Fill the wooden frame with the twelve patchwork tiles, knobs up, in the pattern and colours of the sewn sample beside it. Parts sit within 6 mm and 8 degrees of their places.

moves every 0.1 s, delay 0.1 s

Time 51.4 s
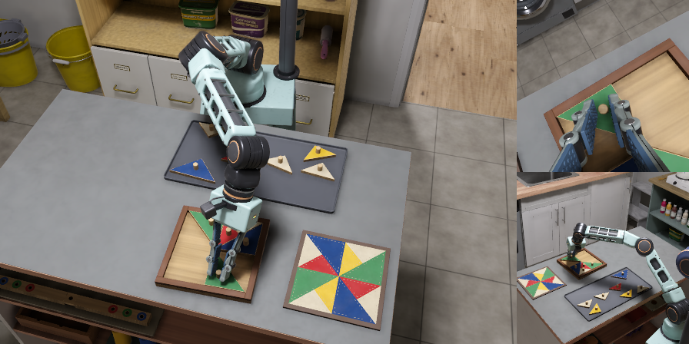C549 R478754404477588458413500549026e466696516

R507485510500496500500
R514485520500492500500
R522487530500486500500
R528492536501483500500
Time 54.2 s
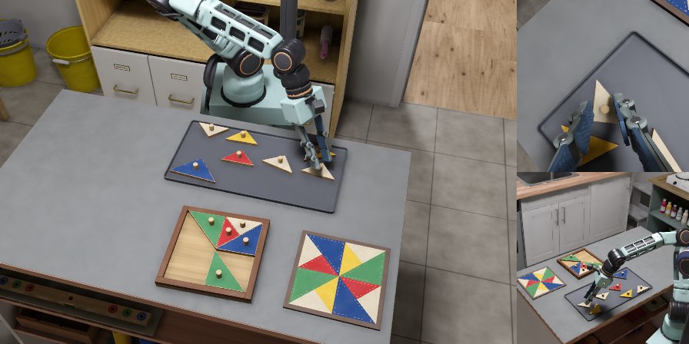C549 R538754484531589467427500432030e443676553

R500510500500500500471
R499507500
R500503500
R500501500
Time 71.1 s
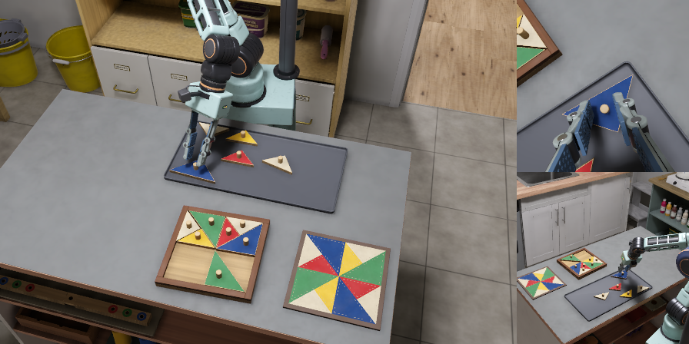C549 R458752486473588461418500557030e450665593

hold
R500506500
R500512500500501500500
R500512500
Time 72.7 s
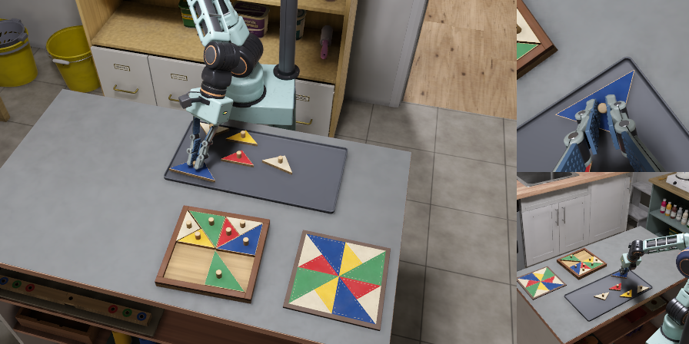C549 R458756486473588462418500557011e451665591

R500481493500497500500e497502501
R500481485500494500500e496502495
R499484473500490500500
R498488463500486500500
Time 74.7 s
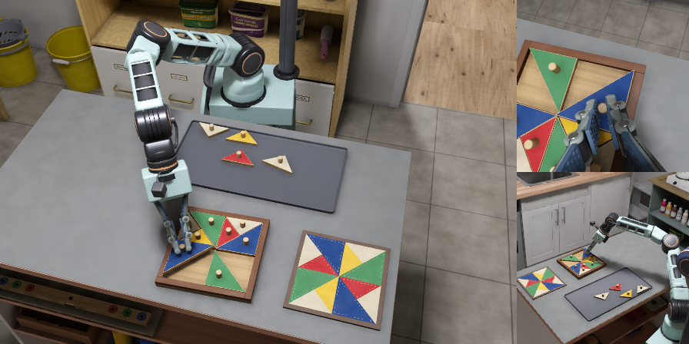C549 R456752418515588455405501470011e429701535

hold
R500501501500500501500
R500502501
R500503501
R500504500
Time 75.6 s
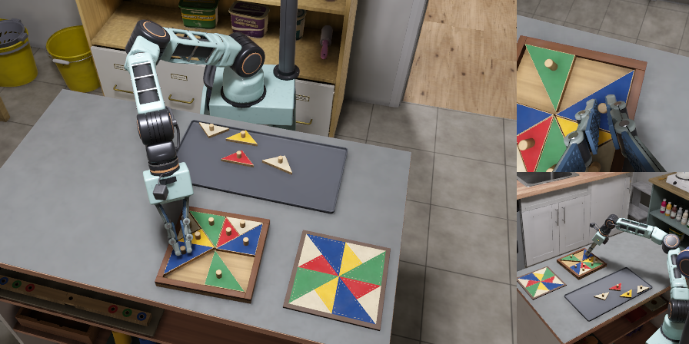C549 R456754419514588455405500470011e428701536

R499502501
R500502500
R500501500
hold
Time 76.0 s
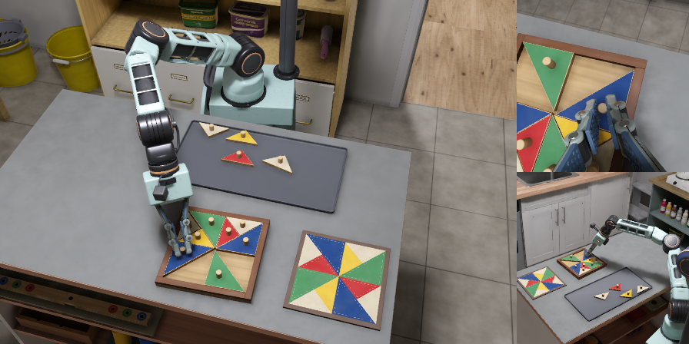C549 R455755419514588455405500470011e428701536

hold
R500501500500500500510
R500501500500500500509
hold
R500500500
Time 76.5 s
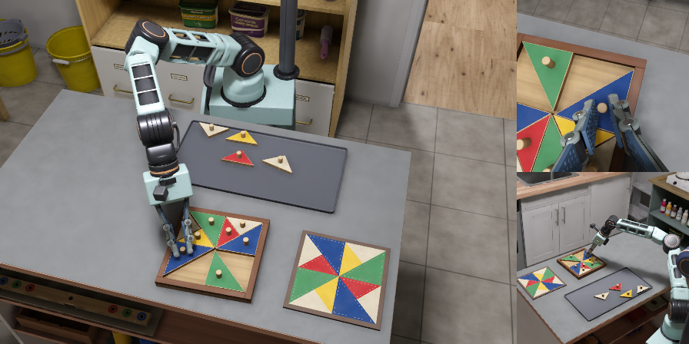C549 R455755419514588455405500470020e428701536

R500499500
R500496500
R501491500500500500510
R501487500
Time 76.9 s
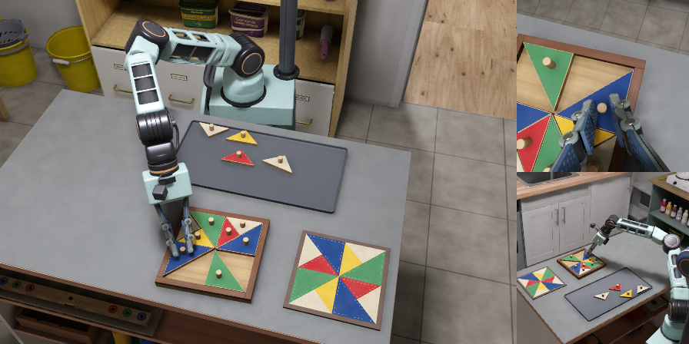C549 R455754419514588455405500470020e428701536

R501485505500499500500
R501485513500497500500
R502486525500495500500
R503488538500493500500
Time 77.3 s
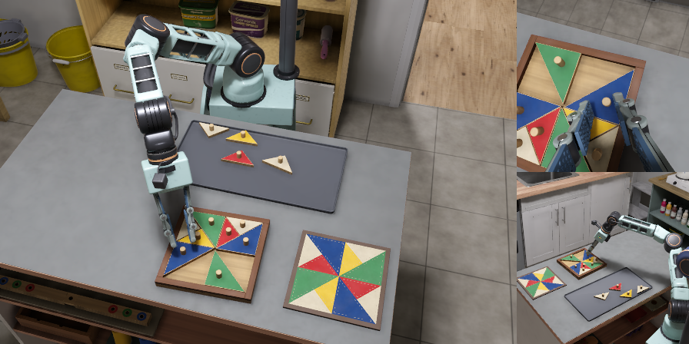C549 R456747425516588456406500466030e427697541

R504492548500491500500
R505497553501489500500
R505500555501489499500
R505500555501489499500e480504543
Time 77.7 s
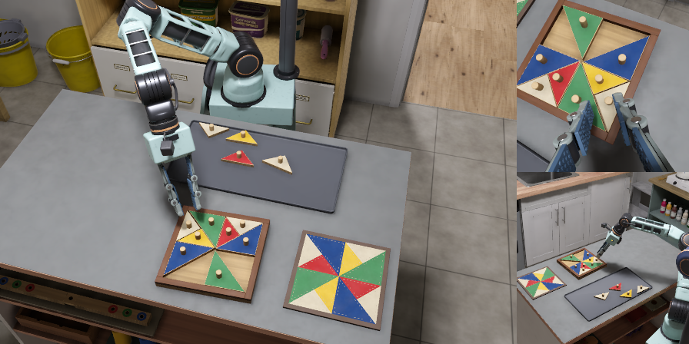C549 R458745447522588458412499453030e419694561

R505500555501488500500
R506501555501488500500
R506501556502489499500
R505500556502489499500
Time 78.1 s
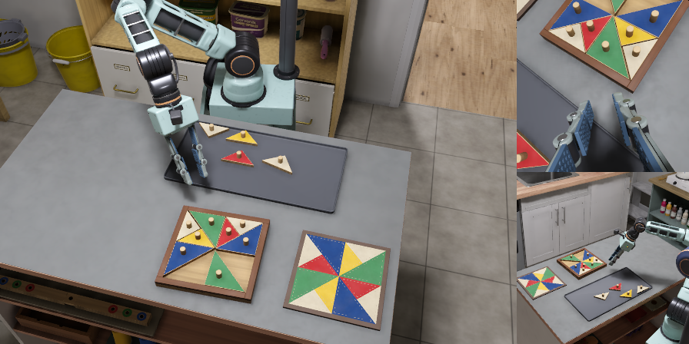C549 R460745472528588462421499439030e412697580

R505500555502488499500
R505501555501488499500
R505502555501489499500
R506502555501489500500
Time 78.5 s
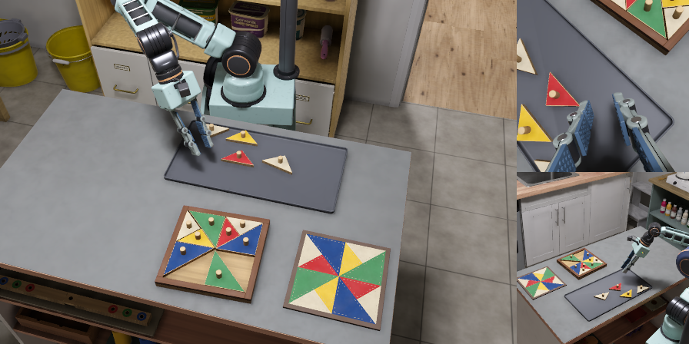C549 R462745493534588466430499428030e408702594

R505504553502489500500
R505507551502489499500
R504510542501490499500
R503511530501493500500
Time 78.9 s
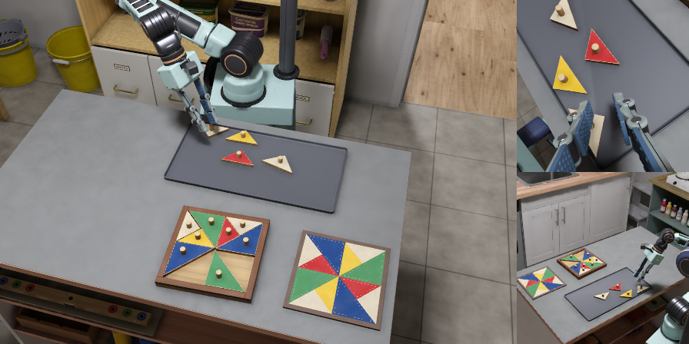C549 R464747515538588472442499418030e406712610

R502510518502496500500
R501507507
R500504502
hold
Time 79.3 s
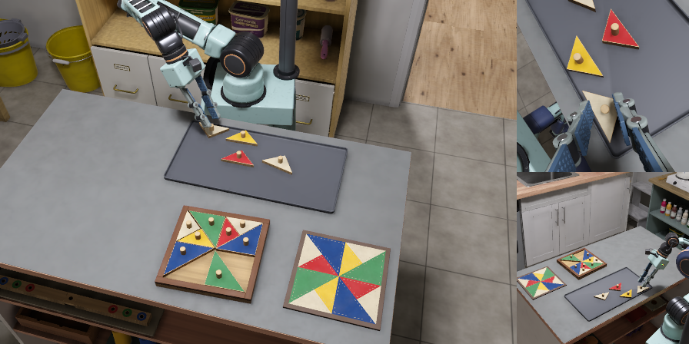C549 R465751522539588475446500416030e406718616

hold
hold
R500507500
R500513500
R500514499
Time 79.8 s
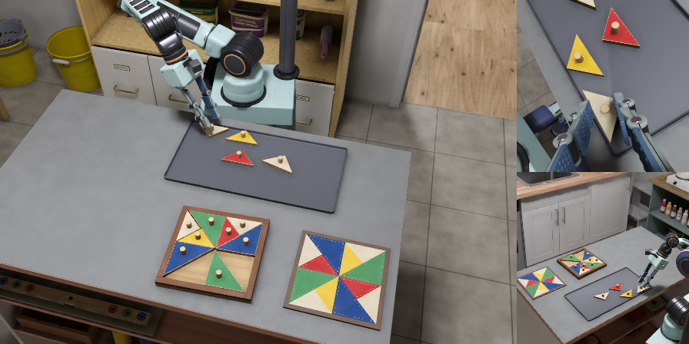C549 R465752522539589475446500416030e405719616

R500510499499500500470
R500507500
hold
R500501500
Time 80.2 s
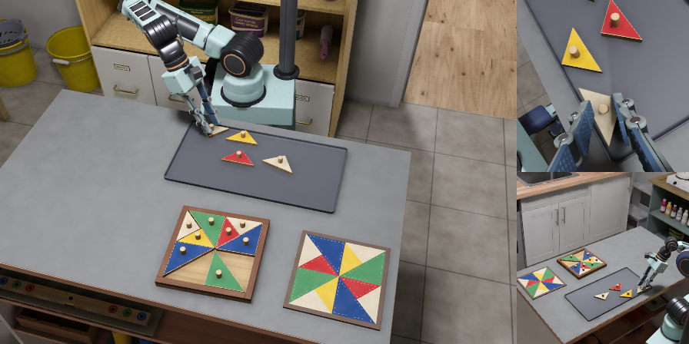C549 R465757522540588475447500415019e405721617

hold
hold
hold
hold
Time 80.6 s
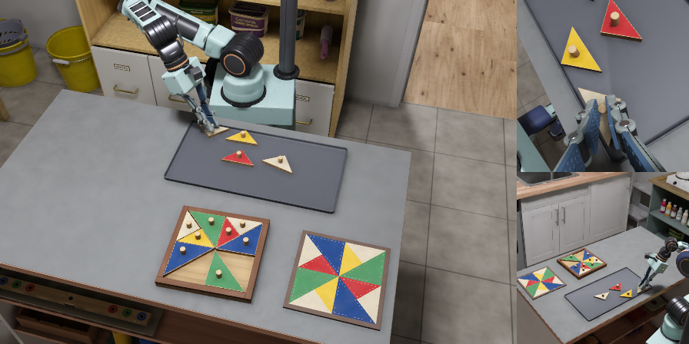C549 R465757522540588475447500415011e405721617

R500497500
R500493500
R500487500
R500483498
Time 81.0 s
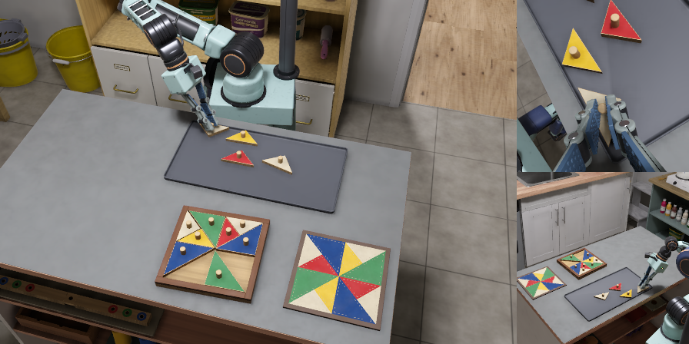C549 R465756522539588475446500416011e405721617

R502481492500503500500e504484493
R504481483500506500500e506477490
R507484471500510500500
R508488461500514500500
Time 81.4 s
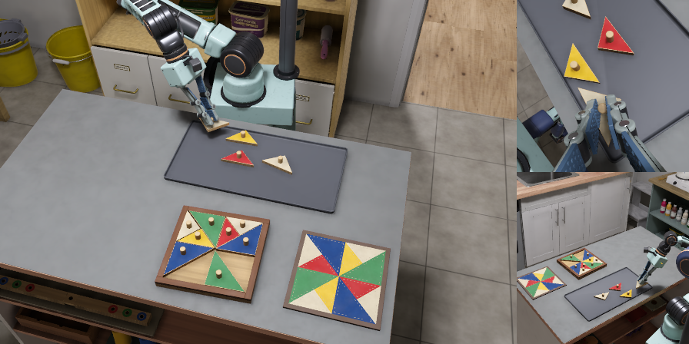C549 R466748518538589473443500418011e407713614

R509493455500517500500
R510497451499519500500
R510500450498519500500e521462473
R511500450498519500500
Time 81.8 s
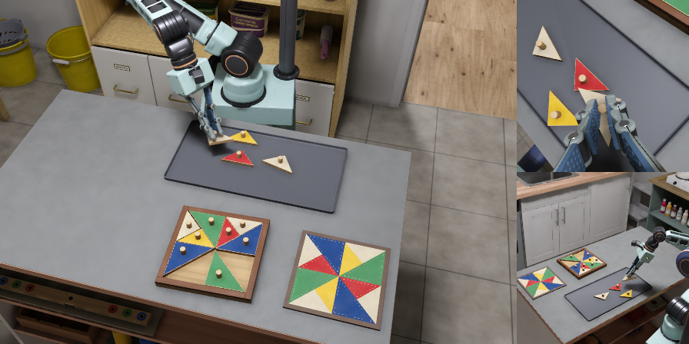C549 R470744499531589466425501434011e412698601

R510500451499519500500
R510500450499519500500
R511500450498519500500
R511500449498519500500e541470463
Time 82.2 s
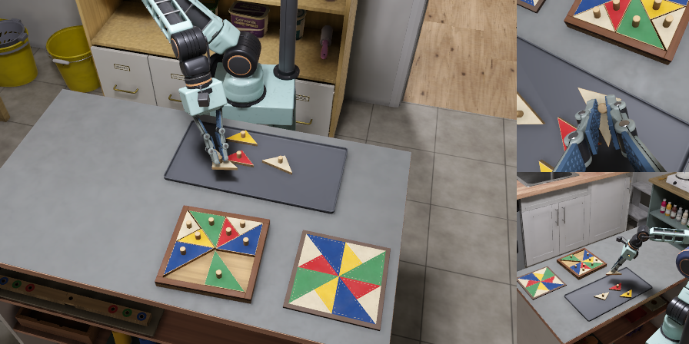C549 R475745475518589458408501461011e428679581

R510500450499519500500
R510499451499519500500
R510499450499519500500
R511499449498519500500
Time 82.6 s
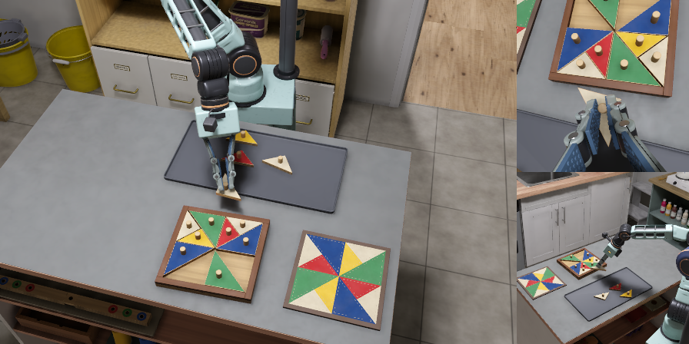C549 R479745455508589455401501485011e442672568

R510499450498519500500
R510500450499519500500
R510502449499519500500
R510505450499519501500
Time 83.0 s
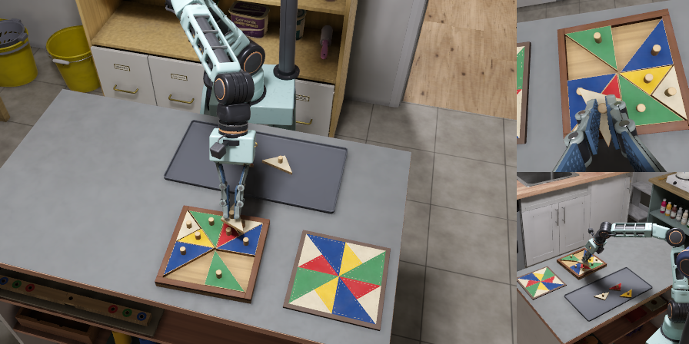C549 R484744433495589455401501513011e454674546

R510509452499518501500
R509513456499516500500
R506515467499513500500
R504516479499508501500
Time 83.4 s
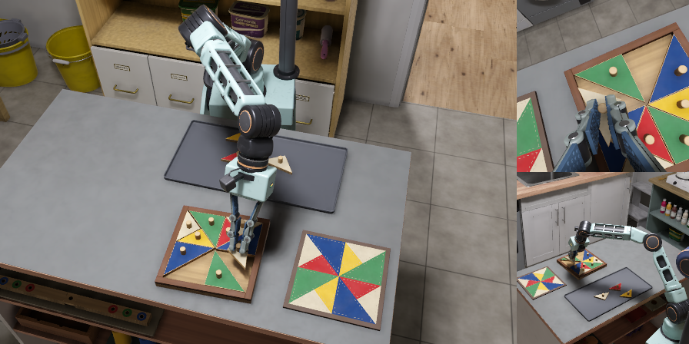C549 R489748410482589458409501541011e470690520

R501512489499504501500
R500509496
hold
hold
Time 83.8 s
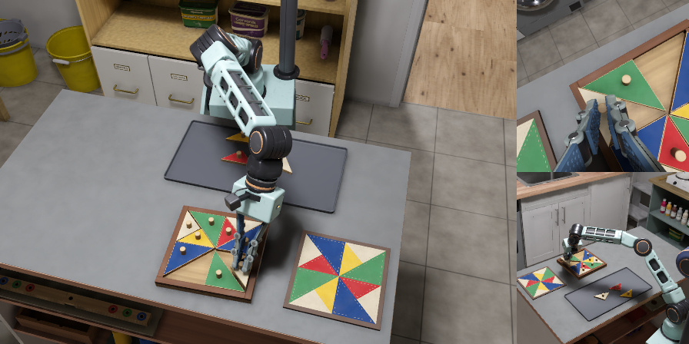C549 R490752406479588458411500546011e472693517

R500500500
hold
hold
R500501500500501500500
R499502501500501501500
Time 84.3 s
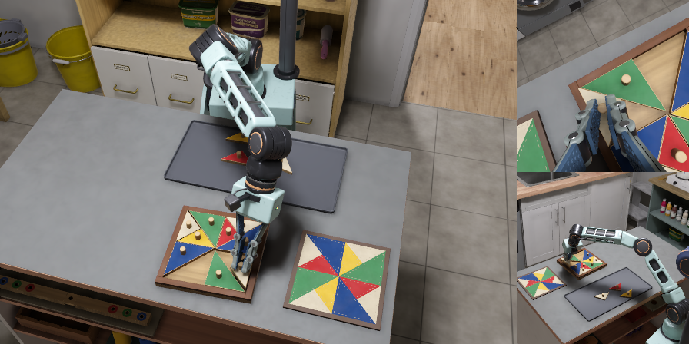C549 R490752406479588458411501546011e472693517

R499504501
R500505500
R500505500
R500505500
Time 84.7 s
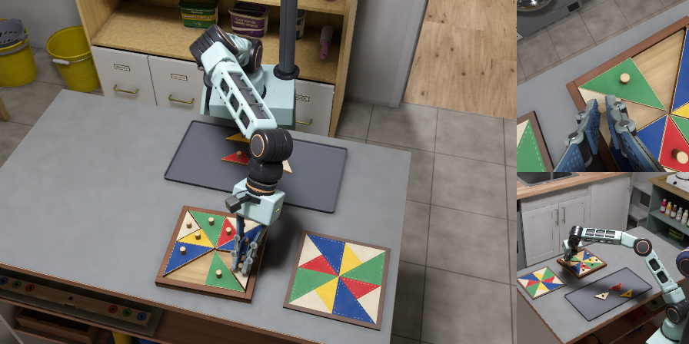C549 R490754407478588459412500547011e472693517

R500504498
R501504497
hold
R500501500
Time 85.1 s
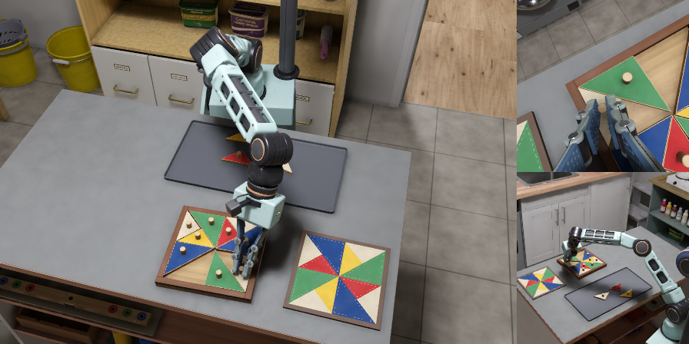C549 R490756406478588459412500547011e472694516

hold
hold
R500501500500500500510
R500501500500500500509
hold
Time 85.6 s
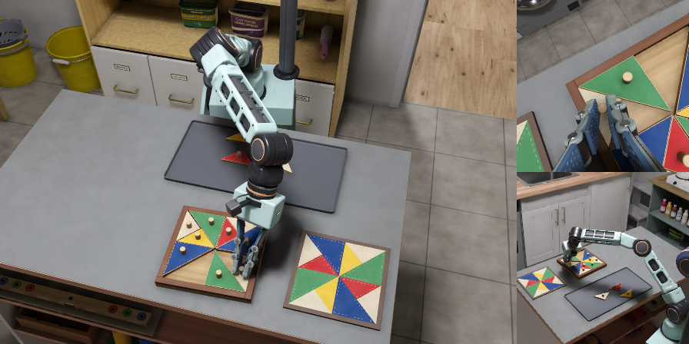C549 R490756406478588459412500547016e472694516

hold
R500499500
R500496500
R500492500500500500510
R500487500
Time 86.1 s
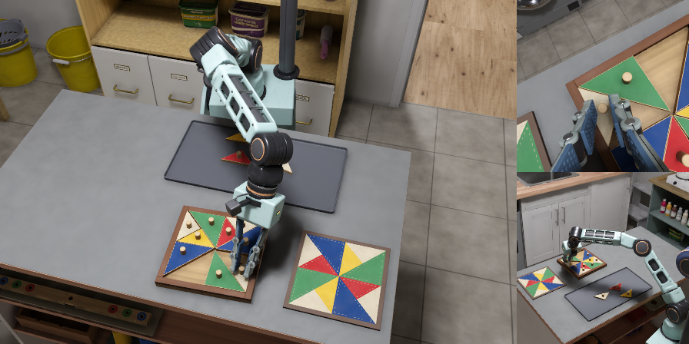C549 R490755406478588459412500547020e472693517

R502485504
R504484512500498500500
R506485524500496500500
R509488536500494500500
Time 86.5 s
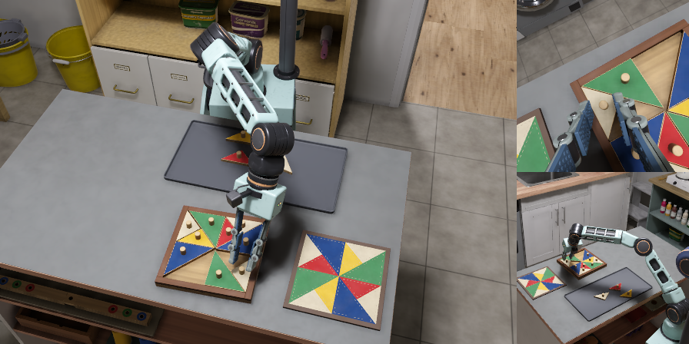C549 R491748410479588458411500545030e471688522

R513492545500493500500
R513496549500492500500
R514499551500491500500e490471545
R514500552501491500500
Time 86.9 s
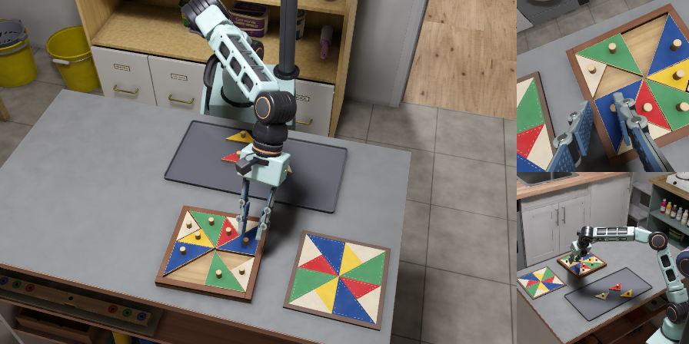C549 R495746427483588455407500536030e467676536

R514500551501492499500
R515499551501492499500
R513500544501493500500
R509501530501495500500
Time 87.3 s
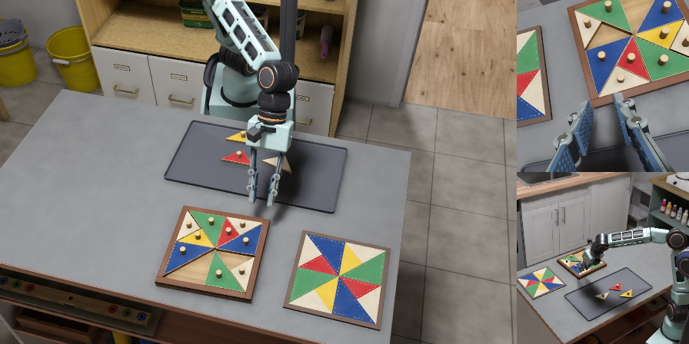C549 R501745450489587453403501524030e468665558

R506500519501496500500
R505499516501497499500e515494521
R505499517501497499500e517494522
R505500517501497500500e510496519
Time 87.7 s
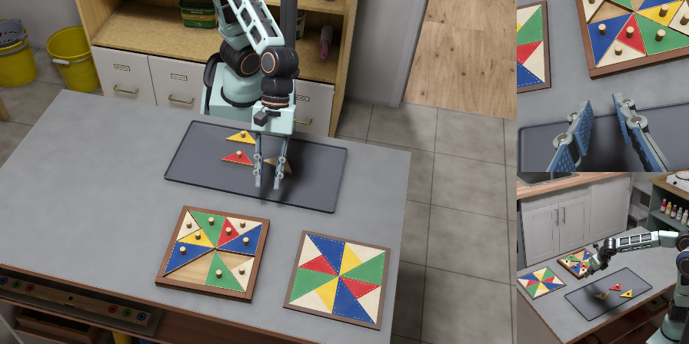C549 R504746461492588452402500518030e475660571

R505502521501497500500e491499514
R507503526501496500500e467503510
R507501530500495500500e458506509
R509502533500494500500e461508511
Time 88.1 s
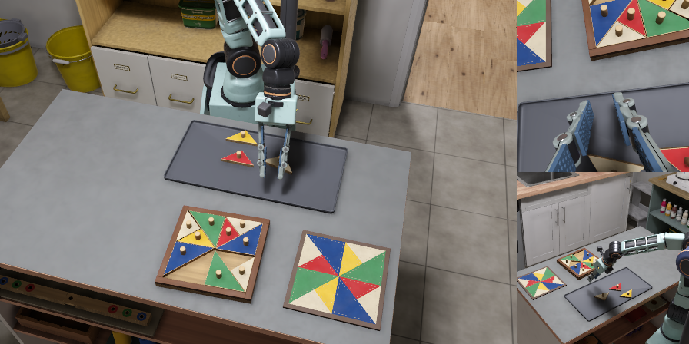C549 R507746470494588453401500513030e471660577

R511505539500493500500e464509513
R511508540500493500500e466510511
R509510532501495500500e472510504
R506511520501497499500e481508497
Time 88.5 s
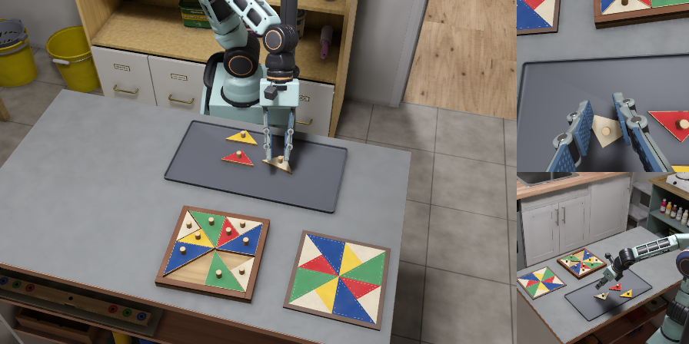C549 R511748486499587451400500503030e454664583

R503509509e491504496
R501505503501499500500
hold
R500501500
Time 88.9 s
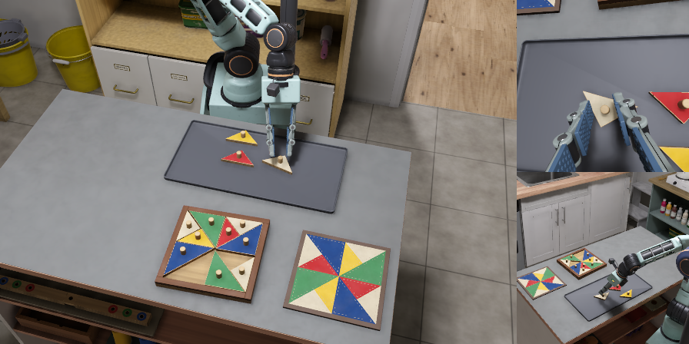C549 R513752492501587451400500499030e449666582

hold
hold
R500506500
R500512500
R500513500
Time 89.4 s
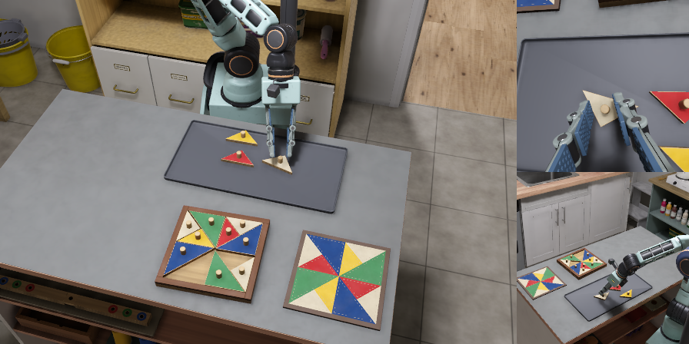C549 R513753492501588452400501499030e450666582

R500511500500501499470
R500507500
R500503500
hold
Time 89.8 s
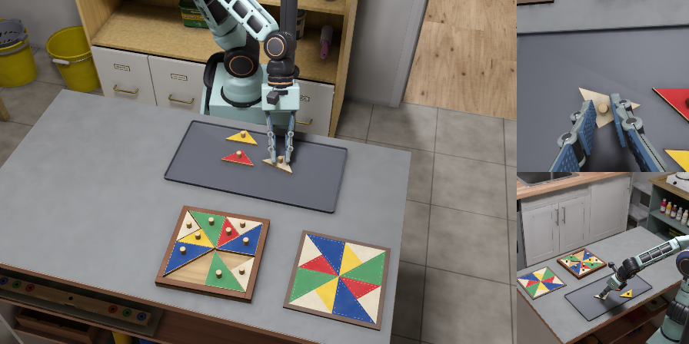C549 R513758492501588452400501500017e452665581

hold
R500497500
R500493500
R500487500
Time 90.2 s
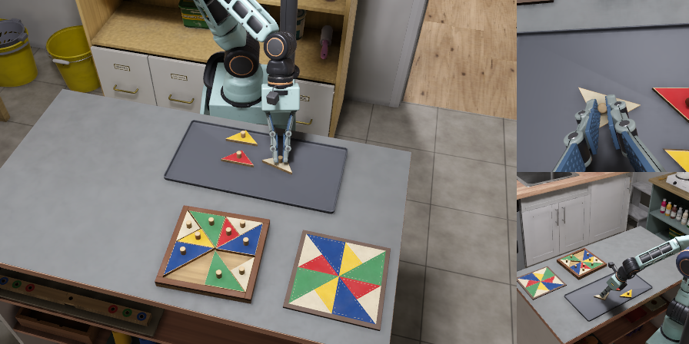C549 R513757492501588452400501500011e452665581

R499483498500499500500
R495481492
R490482485500499500500e496502499
R483484474500497500500e496502496
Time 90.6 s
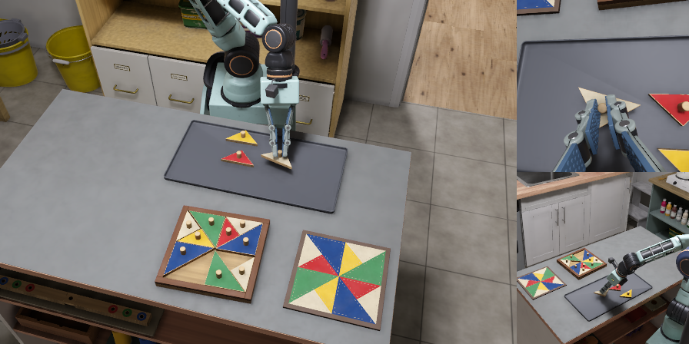C549 R512750490501588452400501499011e448666581

R476488464500496500500
R472494458500496500500
R471497455499495501500
R471499455498495501500
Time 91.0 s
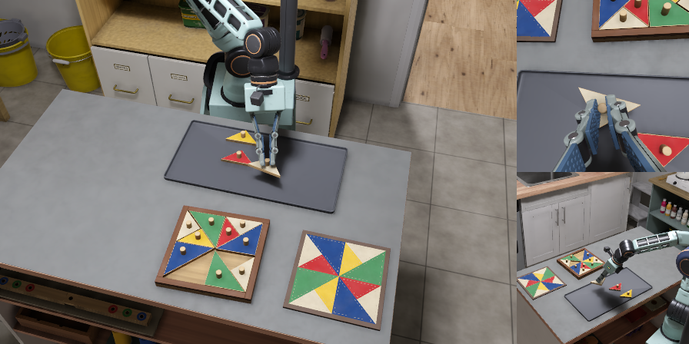C549 R502745476504588453400502494011e445668576

R470499454499496500500
R470499454499496500500
R470500455499495500500
R470500454498495500500
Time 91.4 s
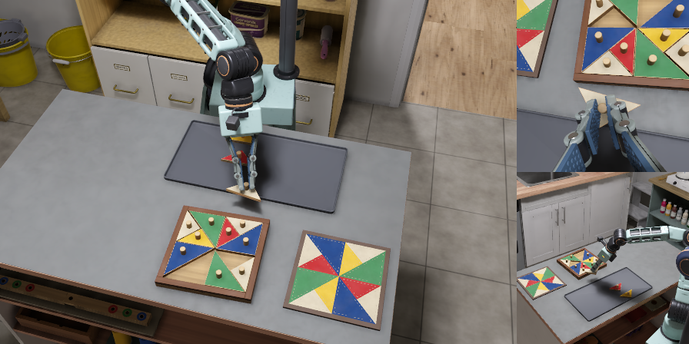C549 R490745456508588454401502486011e440674563

R470500454499496500500
R470500454499496501500
R471500455499496501500
R471501455498495500500
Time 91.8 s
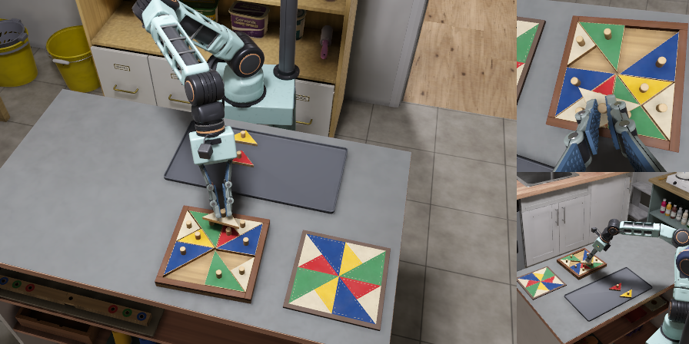C549 R475745433512588454402501478011e434688544

R471503454499495500500
R472506457499496500500
R475509461499497501500
R481511470498498501500
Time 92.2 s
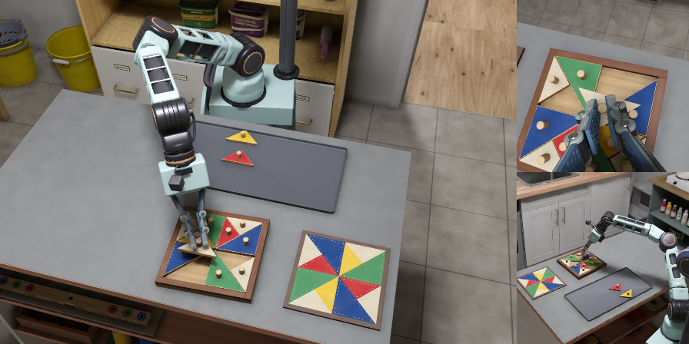C549 R464747416515588455404502471011e434698532

R488511480499498501500
R493507490
R498505496499500500500
R500502500
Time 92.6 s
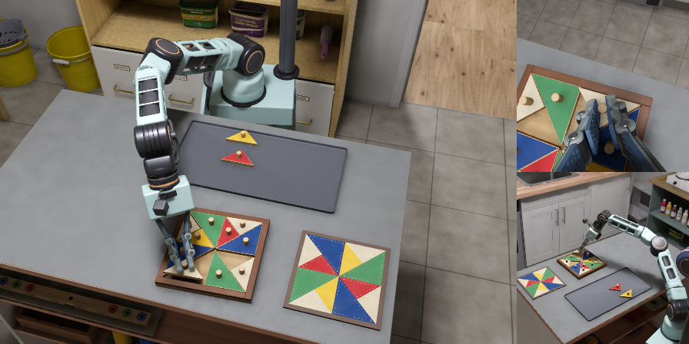C549 R458751406516588455405501468011e438706523

R500501501
hold
hold
hold
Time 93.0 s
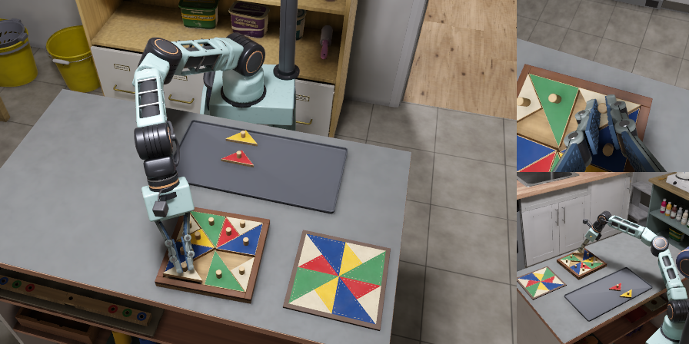C549 R458752406516587454405501468011e437706524

R500502500500500499500
R500504500
R500505500
R501505501
R500505500
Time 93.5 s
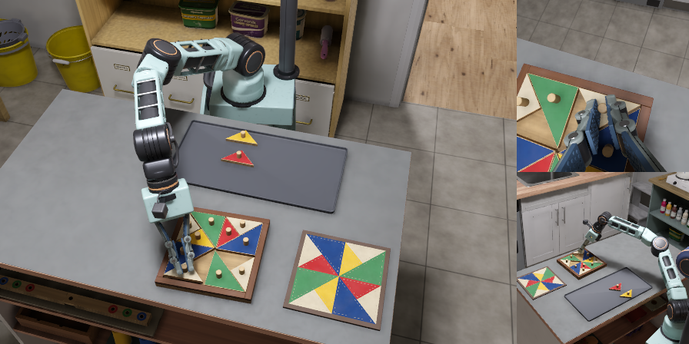C549 R458753406517587454405502468011e436707524

R498504499
R498504499
hold
R499501500
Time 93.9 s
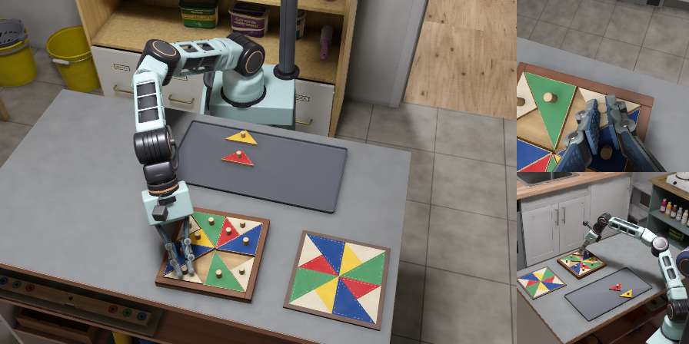C549 R457755406517587454405502468011e435707524

hold
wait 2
R500501500500500500510
R500501500500500500508
hold
